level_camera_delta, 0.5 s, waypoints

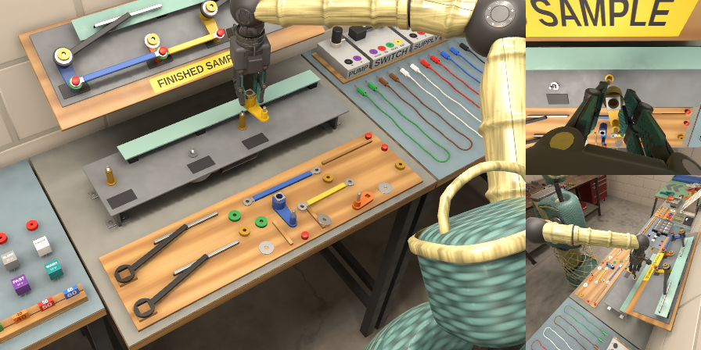R -5 924 1078, 0 100 1, 96 0 27, 30. Camera 1120, 2 75 66, 100 -3 0

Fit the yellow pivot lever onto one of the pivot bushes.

R483520506500508501470
